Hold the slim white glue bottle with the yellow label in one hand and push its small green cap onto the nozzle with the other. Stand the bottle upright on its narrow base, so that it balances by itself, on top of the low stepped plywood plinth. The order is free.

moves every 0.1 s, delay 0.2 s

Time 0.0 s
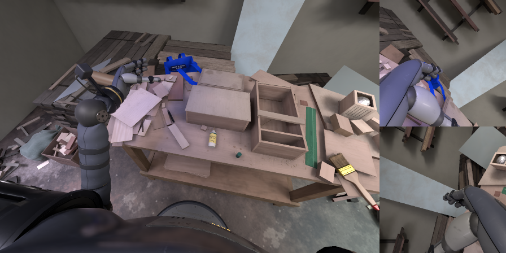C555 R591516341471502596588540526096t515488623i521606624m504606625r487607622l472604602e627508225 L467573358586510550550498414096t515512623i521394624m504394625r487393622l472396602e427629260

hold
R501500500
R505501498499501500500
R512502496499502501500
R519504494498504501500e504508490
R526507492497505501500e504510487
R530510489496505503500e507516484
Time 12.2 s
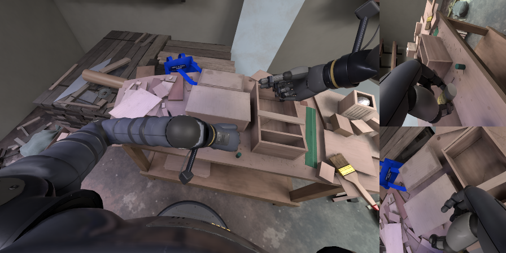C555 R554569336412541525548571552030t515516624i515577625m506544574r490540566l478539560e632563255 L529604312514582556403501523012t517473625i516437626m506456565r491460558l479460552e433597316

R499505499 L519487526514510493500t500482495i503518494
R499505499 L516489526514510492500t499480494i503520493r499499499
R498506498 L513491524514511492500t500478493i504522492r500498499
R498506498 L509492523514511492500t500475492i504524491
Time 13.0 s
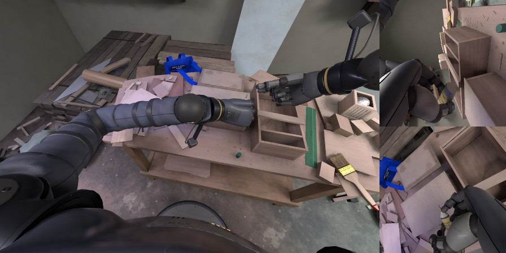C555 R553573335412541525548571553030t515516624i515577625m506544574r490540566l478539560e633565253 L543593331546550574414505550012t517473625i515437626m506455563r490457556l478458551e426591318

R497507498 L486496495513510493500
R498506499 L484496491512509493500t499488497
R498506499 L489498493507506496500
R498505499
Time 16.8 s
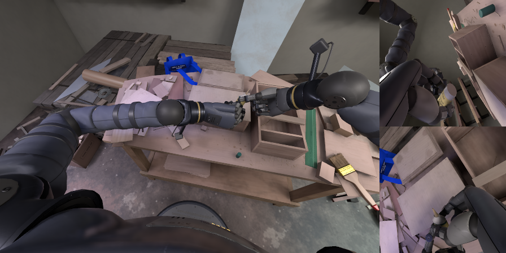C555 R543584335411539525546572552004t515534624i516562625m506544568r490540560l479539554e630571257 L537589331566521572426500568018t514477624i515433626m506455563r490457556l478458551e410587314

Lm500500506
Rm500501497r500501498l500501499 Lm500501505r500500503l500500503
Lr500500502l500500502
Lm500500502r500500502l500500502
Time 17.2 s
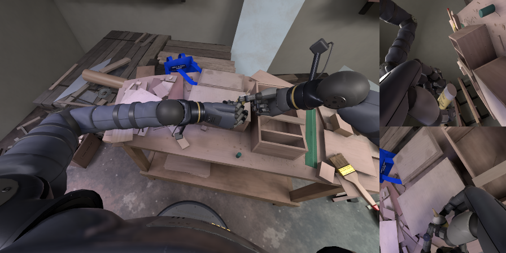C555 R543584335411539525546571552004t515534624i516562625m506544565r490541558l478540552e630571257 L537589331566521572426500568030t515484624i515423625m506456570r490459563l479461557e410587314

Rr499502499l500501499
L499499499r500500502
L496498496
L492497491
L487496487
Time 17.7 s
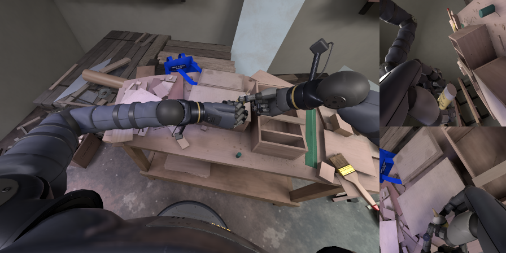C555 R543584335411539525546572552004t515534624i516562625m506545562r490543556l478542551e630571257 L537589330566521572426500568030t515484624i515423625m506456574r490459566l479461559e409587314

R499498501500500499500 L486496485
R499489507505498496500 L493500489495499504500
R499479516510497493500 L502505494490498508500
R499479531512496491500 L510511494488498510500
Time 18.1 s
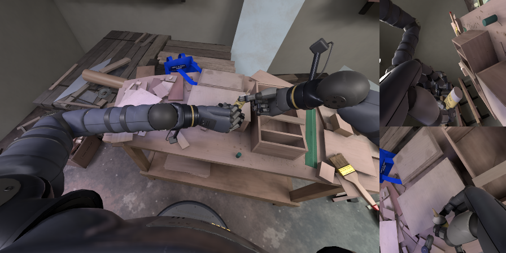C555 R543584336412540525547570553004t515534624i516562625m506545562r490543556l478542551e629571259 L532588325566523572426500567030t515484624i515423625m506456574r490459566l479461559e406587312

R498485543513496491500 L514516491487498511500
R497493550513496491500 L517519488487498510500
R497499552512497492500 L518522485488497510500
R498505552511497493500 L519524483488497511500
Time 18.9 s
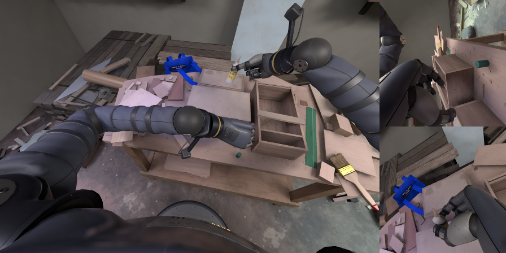C555 R541579374420551531552535578004t515534624i516562625m506545562r490543556l478542551e614572281 L544606314547565560421501562030t515484624i515423625m506456574r490459566l479461559e430591319

R498526544512497492500 L498515484491498507500
R499530537512498492500 L498508491495499504500
R499533529512498492500
R499530518510498493500 L500500500
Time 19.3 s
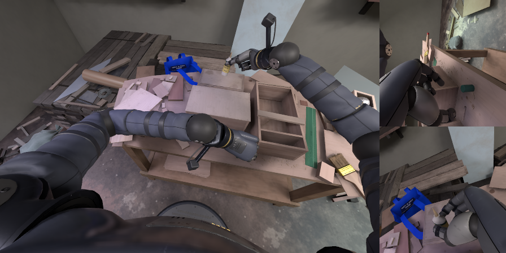C555 R540589394424555535551516585004t515534624i516562625m506545562r490543556l478542551e604576289 L544614306537578550419500559030t515484624i515423625m506456574r490459566l479461559e435593319

R500524509507498495500
R500513503504499498500
L500500499
hold
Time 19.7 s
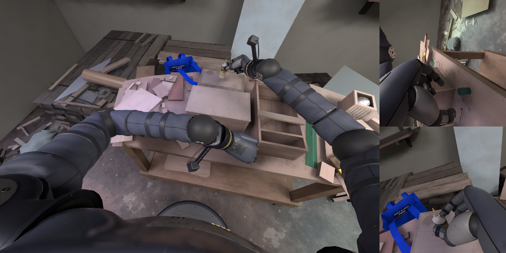C555 R540600401428557540549500587004t515534624i516562625m506545562r490543556l478542551e601580290 L544614306537579550419500559030t515484624i515423625m506456574r490459566l479461559e435593319

hold
L501508499t500496500i500504500
L501516497t500495500
R500500500 L501518497t500495500i500504500
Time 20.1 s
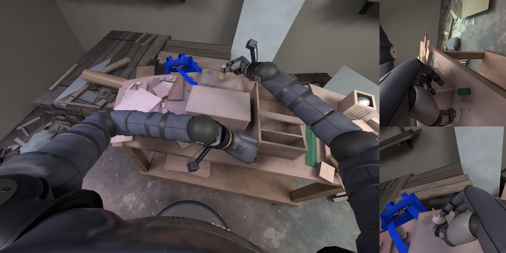C555 R540601401428557540549500587004t515534624i516562625m506545562r490543556l478542551e601580289 L544614306537579550419500559030t515484624i515423625m506456574r490459566l479461559e435594318

L500516498t500495500i500504500
L500513500t500496500i500504500
L500510500t500496500i500504500
L500506500t500496500i500504500
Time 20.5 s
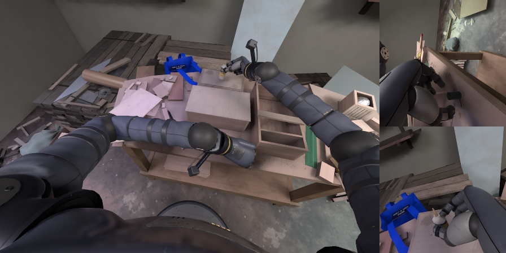C555 R540601401428557540549500587004t515534624i516562625m506545562r490543556l478542551e601580290 L545622305537579550419500559021t515478624i515428625m506456574r490459566l479461559e434597316

Lt500496500i500504500
Lt500495500i500504500
Lt500495500i500504500
Rt503519493 Lt500495500i500504500
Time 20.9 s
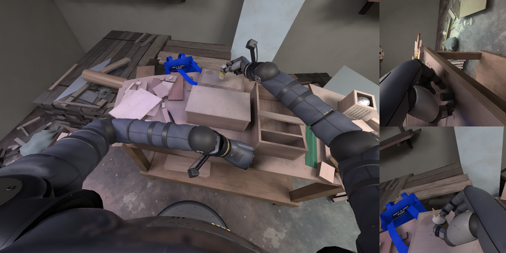C555 R540601401428557540549500587004t515534624i516562625m506545562r490543556l478542551e601580290 L545624305537579550419500559014t515474625i515432625m506456574r490459566l479461559e433598315

Lt500496500i500504500
Lt500495500i500504500
Lt500495500i500504500
Lt500495500i501504500
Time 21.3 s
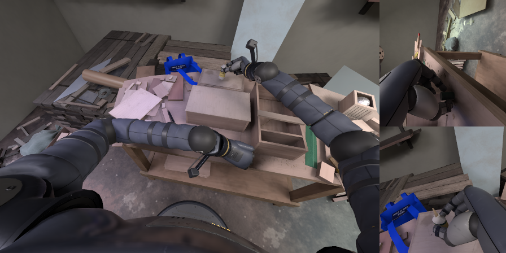C555 R540601401428557540549500587004t516534624i516562625m506545562r490543556l478542551e601580290 L545624305537579550419500559007t515468625i515437625m506456574r490459566l479461559e433598315

Lt500498499i500502499
Lt501494498i501506498m500500498r500500498l500500499
Lt501490496i501510496m500500497r500500497l501500497
R500501499 L499498500
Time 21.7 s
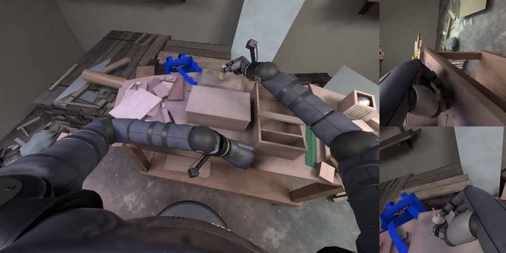C555 R540601401428557540549500587004t516534624i516562625m506545562r490543556l478542551e601580290 L545624305537579550419500559003t515466625i515439625m506456574r490459566l479461559e433598315

R500506498501500498500 L495487503499499500500t501490497i502510497m500500497r500500497l501499497
R500511497502500496500 L489474507499497500500m500500497r500500497l501500498
R500511497502500496500 L484464514499495500500m500500497l500500498
R500508498 L482459521499494500500t501489497m500500497r500500497l500500498
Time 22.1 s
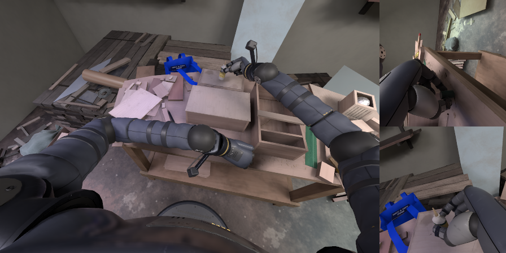C555 R540602401429558541549498587004t516534624i516562625m506545562r490543556l478542551e600582289 L543620306536579550419500558002t515465624i516440625m507456571r490459563l479460556e432595317

R500504499500500499500 L482460529499493500500i501510497m500500497l500500498
R500504500 L484463535499493500500m500500497r500500497l500499498
L486468541499494500500
L488472544499494500500t501490497m500500497r499499498l500499498
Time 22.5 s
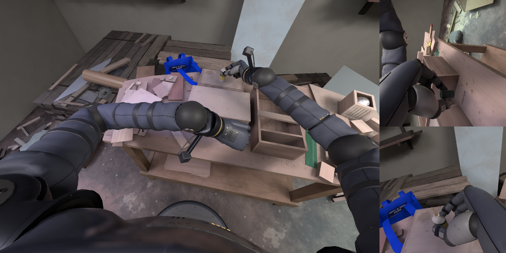C555 R540605400431559542549495587004t517534624i516562625m506545562r490543556l478542551e601583289 L535603316531580552414501550001t516464624i516440625m507456567r491460559l479460554e426584322

L490475547499494500500
L492478549499494500500
L493482551499493499500m500499499r500499499l500499499
L495486552499493499500
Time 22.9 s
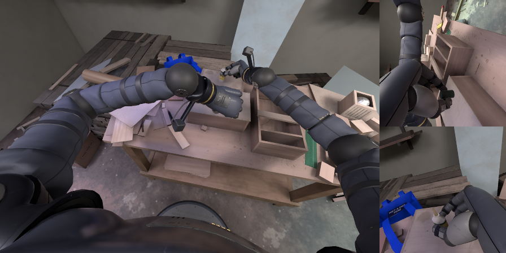C555 R540605400431559542549495587004t517534624i516561625m506545562r490543556l478542551e601583289 L530591336527580553409502542001t516464624i516440625m507456564r490459557l478459552e421575324

L498489553500494500500
L500491553500494500500r500498499
L502493554499494500500
L505495554499494500500
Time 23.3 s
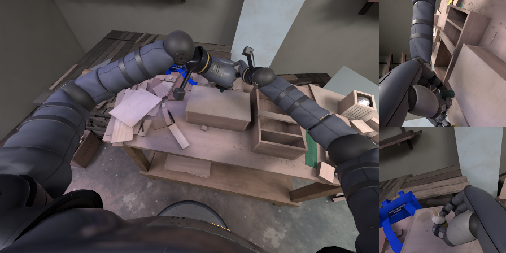C555 R540605401431559542549495587004t517534624i516561625m506545562r490543556l478542551e601583289 L528586356523581554406503534002t516464624i516440625m507455563r490458556l478458551e423572326

L508499553500493500500
L512502552500492499500
L516506548500493499500
L518508541500493500500
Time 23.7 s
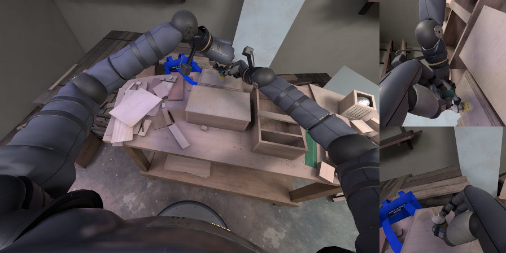C555 R540605400431559542549495587004t517534624i516561625m506545562r490543556l478542551e600583289 L530584382517582555403504524002t516464624i516440625m507455563r490457556l478458551e436567330

L517508530500494500500
L515507520500495500500
Rt500519493 L509504511
hold
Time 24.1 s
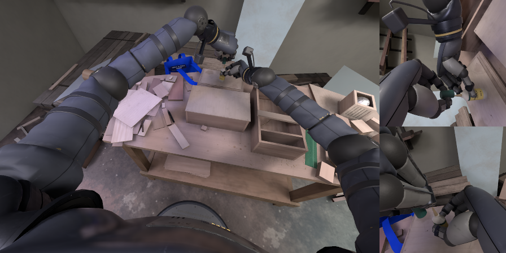C555 R540605400431559542549495587004t517534624i516561625m506545562r490543556l478542551e600583289 L537587398512583555401505515002t516464624i516440625m507455563r490457556l478458551e449565331

L500501500
hold
hold
hold
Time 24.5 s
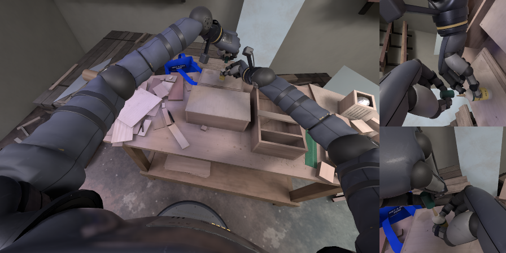C555 R540605401431559542549495587004t517534624i516562625m506545562r490543556l478542551e600583289 L539587400511583555401505513002t516464624i516440625m507455563r490457556l478458551e451565331

hold
L500501501
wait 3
L500501502501500501500
L500502504502500501500
L500501503502500501500
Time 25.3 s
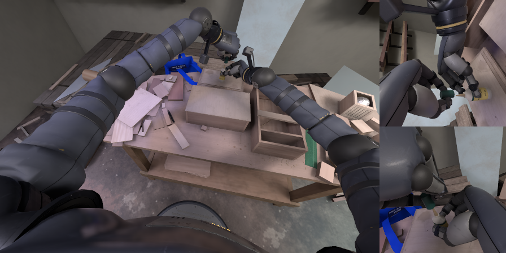C555 R540605401431559542549495587004t517534624i516562625m506545562r490543556l478542551e600583289 L539588400511582556401504513002t516464624i516440625m507455563r490457556l478458551e451565331

L500501501
hold
hold
L500502500
L500504500
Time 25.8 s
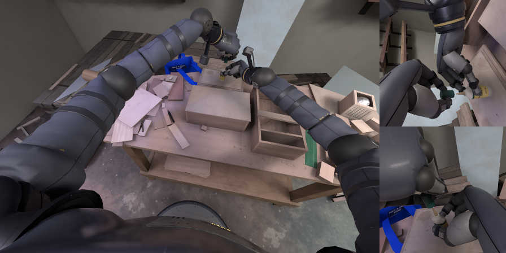C555 R540605400431559542549495587004t517534624i516562625m506545562r490543556l478542551e600583289 L539588401510581557401503513002t516464624i516440625m507455563r490457556l478458551e451565331

L500505501500500501500
L500505501
L500505500
L500505500
